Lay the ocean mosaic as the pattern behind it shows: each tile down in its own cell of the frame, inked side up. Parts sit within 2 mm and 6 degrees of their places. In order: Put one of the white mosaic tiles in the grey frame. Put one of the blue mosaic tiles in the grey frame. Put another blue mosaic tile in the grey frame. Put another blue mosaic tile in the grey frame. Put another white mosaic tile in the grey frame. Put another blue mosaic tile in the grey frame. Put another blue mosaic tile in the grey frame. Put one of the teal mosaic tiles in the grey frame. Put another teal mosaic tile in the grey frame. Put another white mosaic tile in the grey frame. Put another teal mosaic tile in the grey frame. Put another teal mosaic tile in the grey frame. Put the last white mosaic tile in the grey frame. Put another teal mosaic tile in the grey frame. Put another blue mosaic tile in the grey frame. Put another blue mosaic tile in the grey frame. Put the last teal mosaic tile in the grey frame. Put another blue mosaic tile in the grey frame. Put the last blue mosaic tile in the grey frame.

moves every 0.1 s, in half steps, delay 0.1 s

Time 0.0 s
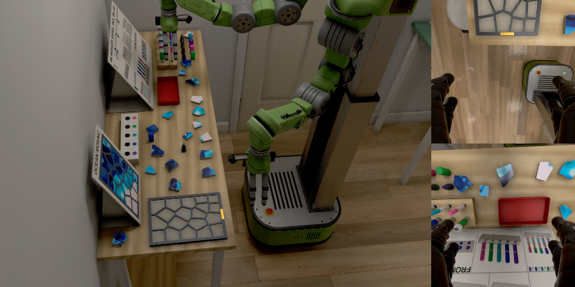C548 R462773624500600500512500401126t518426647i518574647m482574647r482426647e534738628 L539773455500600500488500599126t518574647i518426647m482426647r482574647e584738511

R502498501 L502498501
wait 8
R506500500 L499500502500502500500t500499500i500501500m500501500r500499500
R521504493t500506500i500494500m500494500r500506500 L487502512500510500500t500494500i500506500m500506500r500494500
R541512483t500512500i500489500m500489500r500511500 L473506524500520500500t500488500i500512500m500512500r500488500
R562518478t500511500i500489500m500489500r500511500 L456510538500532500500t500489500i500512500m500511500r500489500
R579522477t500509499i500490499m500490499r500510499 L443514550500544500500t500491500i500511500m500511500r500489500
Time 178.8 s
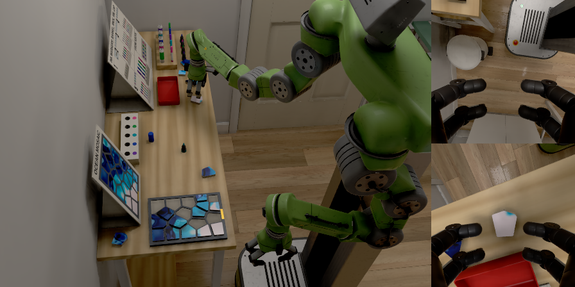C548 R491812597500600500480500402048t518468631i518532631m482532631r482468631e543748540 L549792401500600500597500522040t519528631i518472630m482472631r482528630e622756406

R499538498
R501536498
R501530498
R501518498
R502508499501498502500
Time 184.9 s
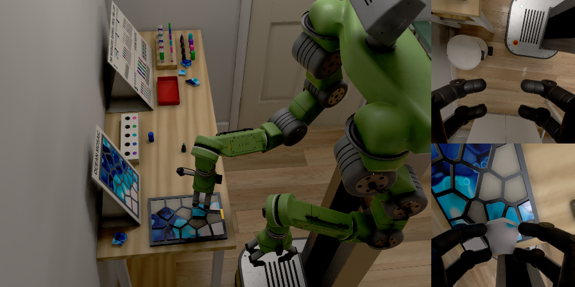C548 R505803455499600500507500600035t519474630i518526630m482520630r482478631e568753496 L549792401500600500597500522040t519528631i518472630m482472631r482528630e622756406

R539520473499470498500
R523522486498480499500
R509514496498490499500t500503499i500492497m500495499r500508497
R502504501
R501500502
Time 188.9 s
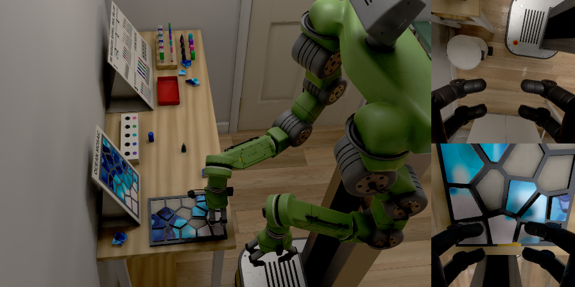C548 R511813451499600500484500599046t519470630i518532631m482531631r482469631e572756498 L549792401500600500598500522040t519528631i518472630m482472631r482528630e622756406

R500488500i500499500m500499500
R500494500
hold
hold
hold
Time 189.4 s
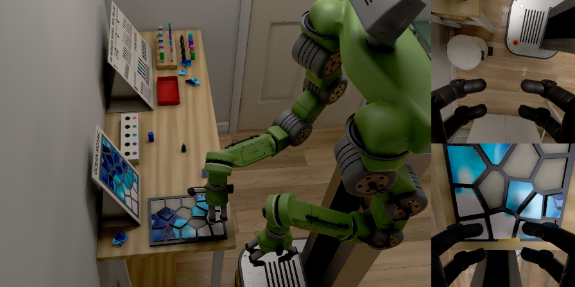C548 R510811451500600500484500599045t519470630i518530631m482530630r482470631e571756497 L549792401500600500598500522040t519528631i518472630m482472631r482528630e622756406

Rt500504503i500499502m500499503r500502502
Rt500518509i500495511m500495511r500503511
Rt500537511i500486521m500491520r500514520
Rt500551504i500482520m500484520r500514521
Rt500554489i500482512m500482513r500518512
Rt500534489r500513504
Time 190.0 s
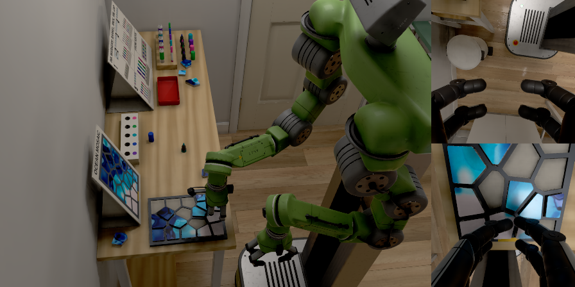C548 R510811451500600500484500599000t519518644i518526656m482520655r482480655e571756497 L549792401500600500597500522040t519528631i518472630m482472631r482528630e622756406

Rt500524485i500484499r500508500
Rt499510493i500486499m500494498r500504499
Rt495506495i500472490m500489491r500508492
Rt488492501i500472474m500495476r500506477
Rt484480504i500475457m500503460r500500460
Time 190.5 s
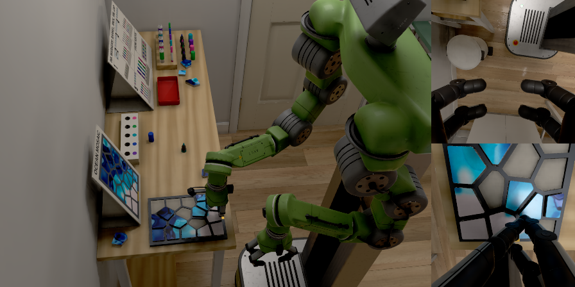C548 R510811451500600500484500599000t514521644i518528653m482505647r482493648e571756497 L549792401500600500598500522040t519528631i518472630m482472631r482528630e622756406

Rt488482503i500483455m500505464r500500460
Rt494484503i500495469r500498477
Rt497495499i500503489m500503493r500496490
Rt498497500i500503497r500498496
Rm500502497r500498497
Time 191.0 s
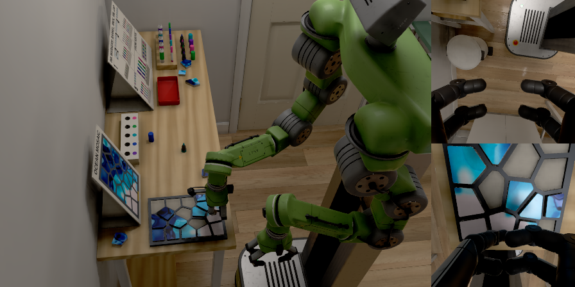C548 R510811451500600500484500599000t500501647i518510609m482510612r482490609e571756497 L549792401500600500597500522040t519528631i518472630m482472631r482528630e622756406

R502498501500506500500t500499500
R502498501499516498500
R501496502499528498500r500499500
R500494500500540500500
R500490500500550500500
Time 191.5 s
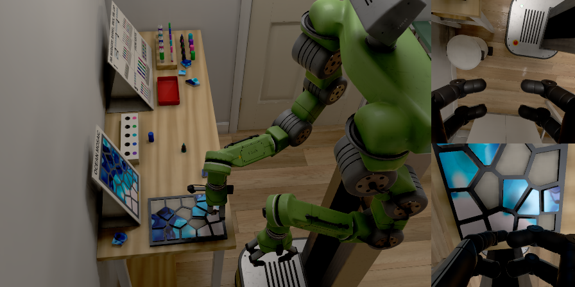C548 R511810451500600500503500600000t500500647i518511608m482511609r482489608e571756497 L549792401500600500598500522040t519528631i518472630m482472631r482528630e622756406

R502490499500558500500
R500490500500564500500
R500490500500564500500
R500490500500560500500
R502492501500550500500
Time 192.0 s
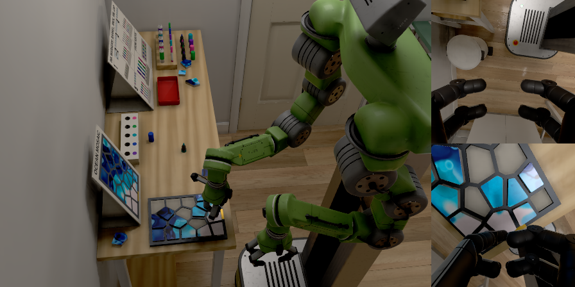C548 R510808451500600500556500583000t500500647i518511608m482511609r482489608e571757497 L549792401500600500598500522040t519528631i518472630m482472631r482528630e622756406

R502492501500538500500
R500494500500528500500
R500498500500516500500
R500500500500506500500
hold
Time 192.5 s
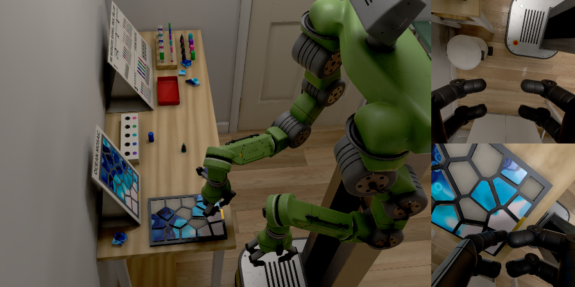C548 R510806451500600500573500569000t500500647i518511608m482511609r482489608e571757497 L549792401500600500597500522040t519528631i518472630m482472631r482528630e622756406

hold
R502498501
B500499500
B501495500
B501489500
B502482500
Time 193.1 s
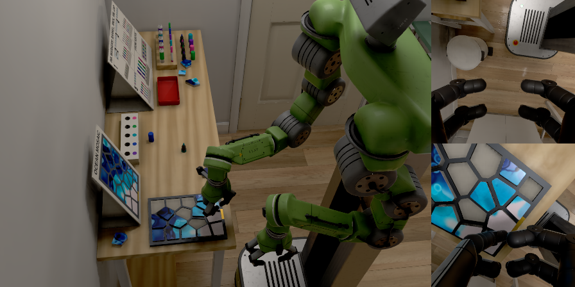C548 R510806452500600500573500569000t500500647i518511608m482511609r482489608e570757499 L549792402500600500597500522040t519528631i518472630m482472631r482528630e621756408

B502476500
B503470500
B503465499
R501500502 B504460499
B505455500
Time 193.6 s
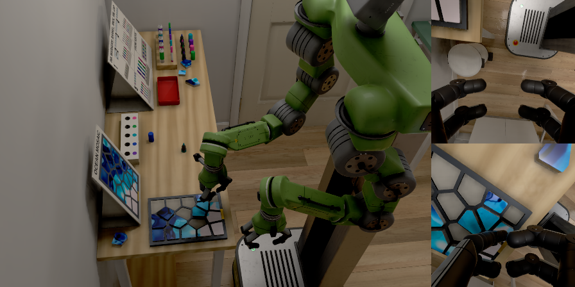C548 R507806469500600500573500569000t500500647i518511608m482511609r482489608e567757515 L546792419500600500598500522040t519528631i518472630m482472631r482528630e618756424

B505450500
B505446500
B506443499
B507439499
B507436499
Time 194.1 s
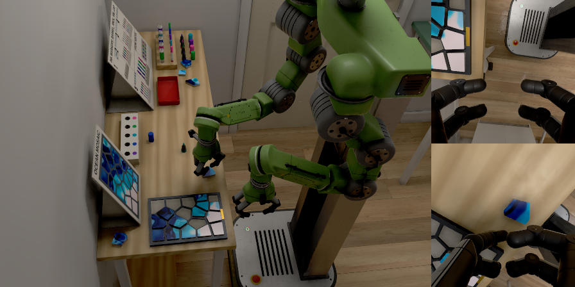C548 R501806498500600500573500569000t500500647i518511608m482511609r482489608e561757544 L539792447500600500598500522040t519528631i518472630m482472631r482528630e611756453

B507433500
B507432500
B507430499
B507429499
B507429499
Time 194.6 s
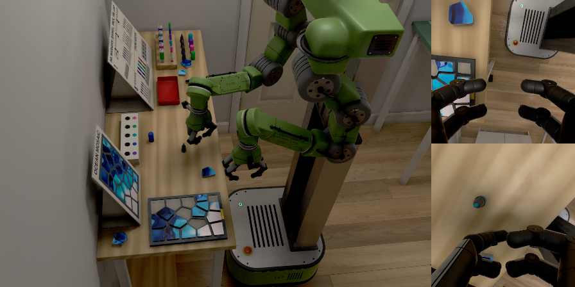C548 R493806534500600500573500568000t500500647i518511608m482511609r482489608e554757580 L532792483500600500598500522040t519528631i518472630m482472631r482528630e604756489

B507429500
B507430500
B507431500
B507433499
B506435499
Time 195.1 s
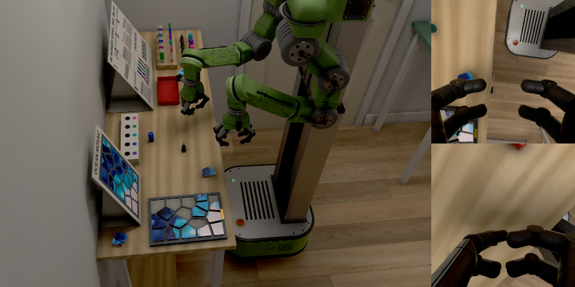C548 R486806571500600500573500568000t500500647i518511608m482511609r482489608e546757616 L524792520500600500598500522040t519528631i518472630m482472631r482528630e596756525

B506438499
B506441500
B506444500
B505448500
B505453499
